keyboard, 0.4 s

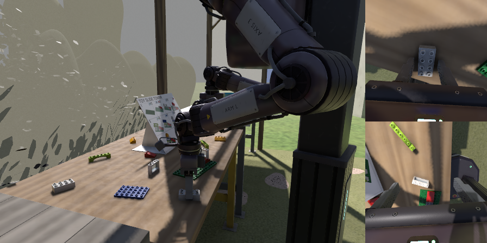R 137 194 1052, 0 100 0, 93 0 -37, 110. L 18 338 635, 0 100 0, 6 0 100, 47. Base. Camera 1106, 0 19 98, 100 1 0

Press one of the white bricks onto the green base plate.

L> d1 f6
